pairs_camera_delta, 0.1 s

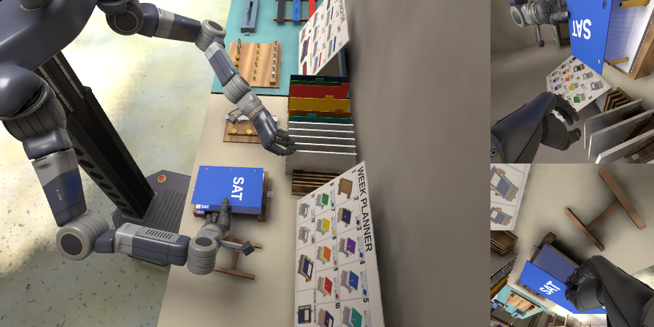R -57 120 932, 11 -78 61, 3 62 79, 0, tips 15 39 124, 23 50 125, 5 51 124, -10 42 56, -22 42 51. L 139 -53 955, 88 33 33, 11 -84 54, 12, tips 15 -33 124, 24 -60 125, 6 -60 125, -10 -40 66, -22 -39 59. Base. Camera 956, -5 -55 -84

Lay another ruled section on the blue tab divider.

R: position x=+3 y=-8 z=+11 rotation rx=+0.2 ry=-0.7 rz=-0.2 thumb thumb_x=+2 thumb_y=+18 thumb_z=-7 index index_x=-3 index_y=-10 index_z=-4 middle middle_x=+0 middle_y=-8 middle_z=-5 ring ring_x=+0 ring_y=+0 ring_z=+0 little little_x=+0 little_y=+0 little_z=+0 | L: position x=+1 y=+13 z=+19 grip=+1 thumb thumb_x=+0 thumb_y=-1 thumb_z=+1 index index_x=+0 index_y=+0 index_z=+0 middle middle_x=+0 middle_y=+0 middle_z=+0 little little_x=+0 little_y=+0 little_z=+0 | base forward=+0 left=+0 turn_left=+0.0
